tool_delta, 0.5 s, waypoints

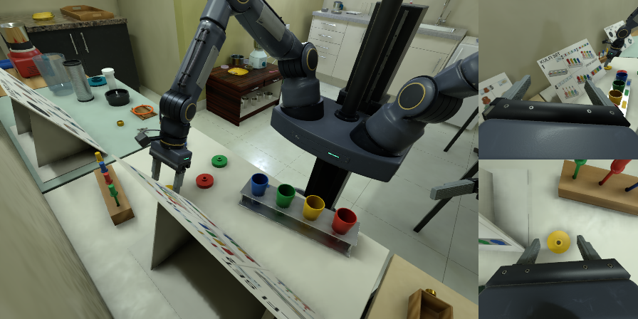R -183 481 455, -21 93 -28, -81 -1 59, 75. L 360 250 205, -98 7 -20, -17 35 92, 110. Base. Camera 1329, 3 64 77, 100 -5 0

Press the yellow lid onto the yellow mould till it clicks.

R489500527500501500489 L500500500
